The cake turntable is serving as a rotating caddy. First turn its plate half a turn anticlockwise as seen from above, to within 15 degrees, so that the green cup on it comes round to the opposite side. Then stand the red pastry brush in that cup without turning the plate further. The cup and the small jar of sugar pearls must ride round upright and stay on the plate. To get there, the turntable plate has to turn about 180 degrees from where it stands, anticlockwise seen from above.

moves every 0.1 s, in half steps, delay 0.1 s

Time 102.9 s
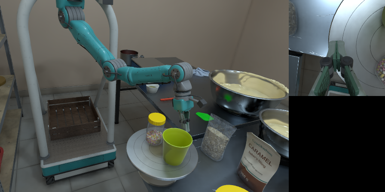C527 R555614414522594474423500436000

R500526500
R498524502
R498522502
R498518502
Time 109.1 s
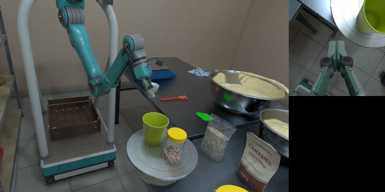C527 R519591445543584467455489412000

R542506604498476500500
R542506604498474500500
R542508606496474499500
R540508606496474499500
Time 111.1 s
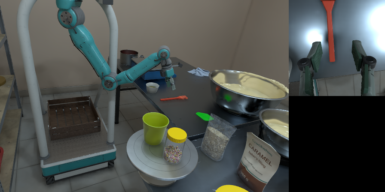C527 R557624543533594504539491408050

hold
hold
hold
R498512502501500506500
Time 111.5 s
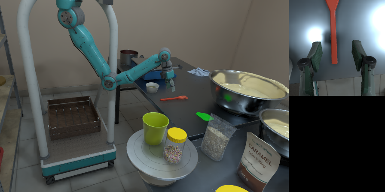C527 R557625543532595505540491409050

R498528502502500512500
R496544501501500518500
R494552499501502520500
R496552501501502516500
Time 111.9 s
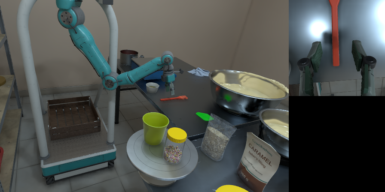C527 R556635543520598506540497408050

R496544501500500510500
R496534501501500506500
R496526499
R498514500
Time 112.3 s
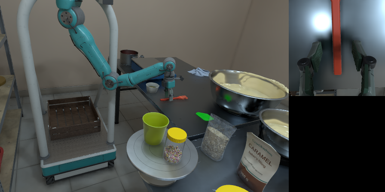C527 R556643543514599506540500408050

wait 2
R498498502500500500460
R498498502500500500460
R498498500500500500460
hold
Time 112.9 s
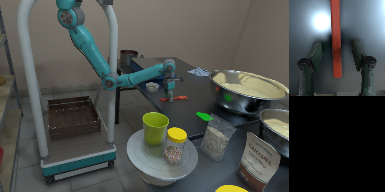C527 R556644543514599506540500408050

R498498502500500500460
R498500502500500500464
hold
hold
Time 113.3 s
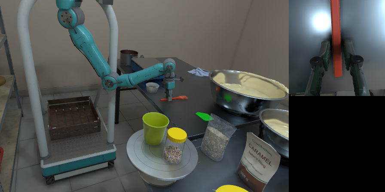C527 R556643543514599506540500408022

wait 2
R498484500497494495500
R499464496495488491500
R497438491492482485500
R496418485487476480500
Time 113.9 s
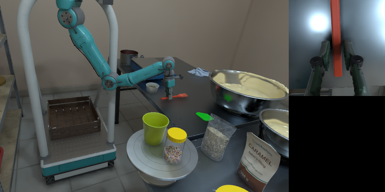C527 R556639542518598505545496411022

R494404477481470477500
R493396467478468474500
R491398454474470476500
R489404442471472479500
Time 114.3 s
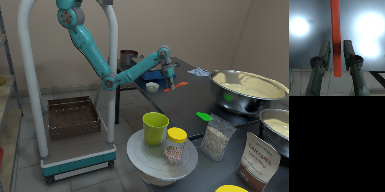C527 R555615535538592495563471428022

R485412429470476483500
R482422420470478487500
R482434412469482491500
R479442405470486497500
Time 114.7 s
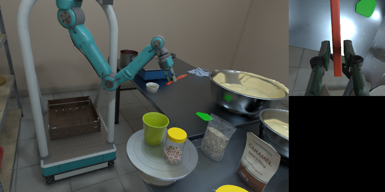C527 R552600520548586484569452446022

R477450401471488502500
R478454399471490503500
R478456399471490505500
R476454399472490508500
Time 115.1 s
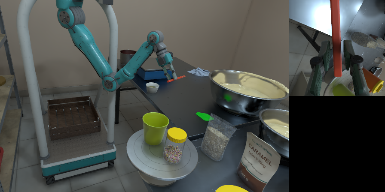C527 R547589495549582469575443467022

R476454399472490508500
R476456399472490510500
R475456401472490512500
R476456399473492514500
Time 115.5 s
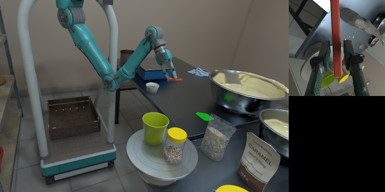C527 R542579473545578457582444485022

R476456399473492514500
R476454399473490514500
R475454401475490516500
R475454401475492518500
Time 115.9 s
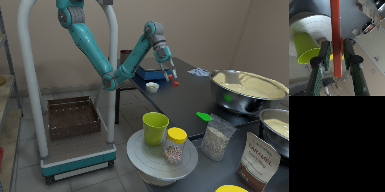C527 R538571453541574447587452499022

R476456399474492520500
R476460397476492521500
R476466397476492523500
R474470397476490523500
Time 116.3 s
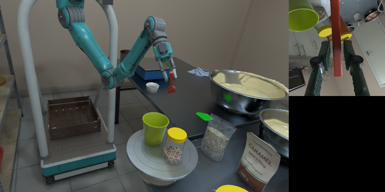C527 R532562427531570435594470514022

R474476395478490523500
R474482397480492525500
R478488407482494523500
R480494420485494520500
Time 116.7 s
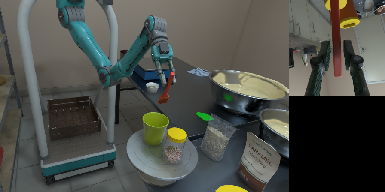C527 R527559407524565428597488522022

R485496441490496515500
R490496464492496509500
R497496483495498503500
hold
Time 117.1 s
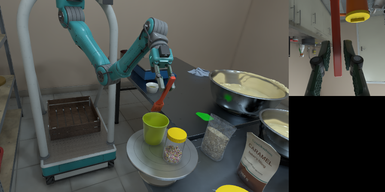C527 R525558395520562425597500526022

hold
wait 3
R499498504
hold
hold
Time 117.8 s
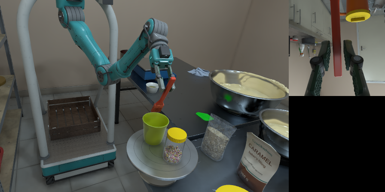C527 R525559395520562424597500526022

hold
R500512502
R500530502
R497550504
R497562504
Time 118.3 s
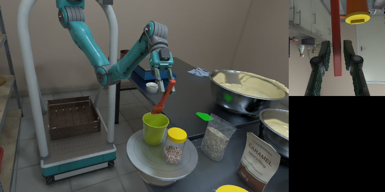C527 R525563395520562424597500525022

R498572502
R498572502
R497558504
R499544504
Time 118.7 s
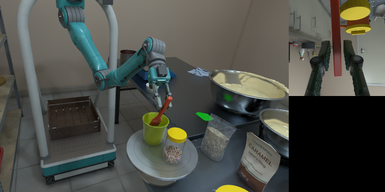C527 R525579396520562424597500525022

R499534504
R497528504
R497526506
R497522504
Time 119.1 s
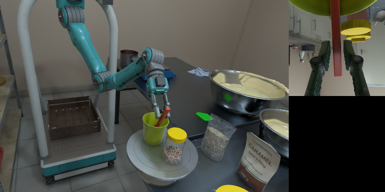C527 R525587396520562424597500525022

R497512504
R498502502502500502500
R498498502
R498498502500500500500
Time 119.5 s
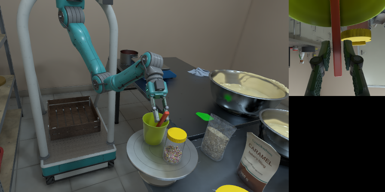C527 R525590396520563425597500525022

R498496502500500498540
R498496502500500500540
R498496502498500500540
R500498502498500500540
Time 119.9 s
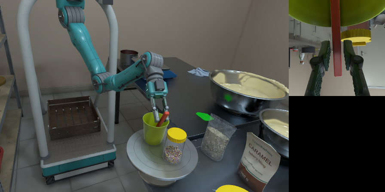C527 R525590396520563425597500525025

R498498502500500500540
R498496502500500500537
hold
hold
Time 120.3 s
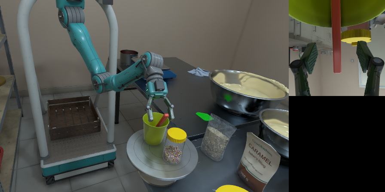C527 R525590396520563425597500525071

hold
hold
hold
R496490510
R493480521
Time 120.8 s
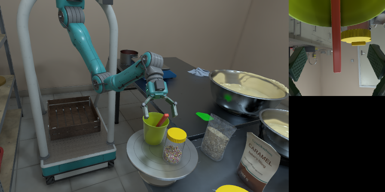C527 R525590397520563424597500525096

R491470533
R487460541
R487448546
R484442550
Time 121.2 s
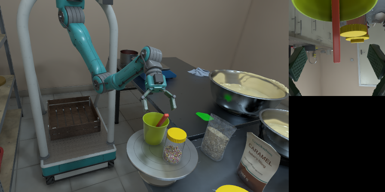C527 R523583404520562424597500526096

R487444544
R488450535
R492462525
R495474517
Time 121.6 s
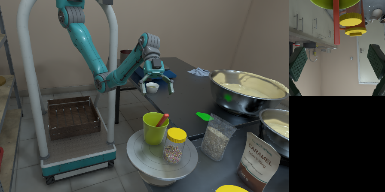C527 R520572413520562424597500526096

R496486510
hold
hold
hold
hold
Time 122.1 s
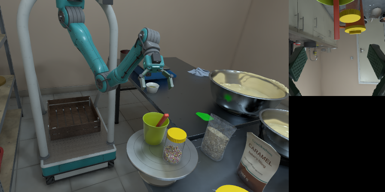C527 R520570414520562424597500525096

hold
R496496501
hold
hold
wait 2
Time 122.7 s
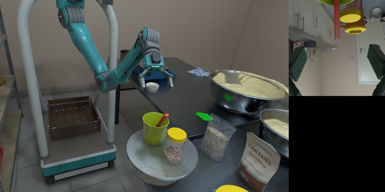C527 R520570414520562424597500525096

hold
hold
hold
hold
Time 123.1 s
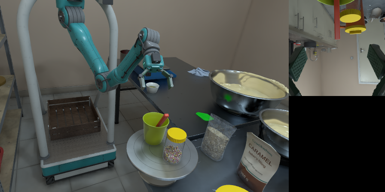C527 R520570414520562424597500525096

hold
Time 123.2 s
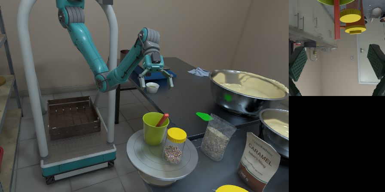C527 R520570414520562424597500525096

hold
hold
hold
hold
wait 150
done
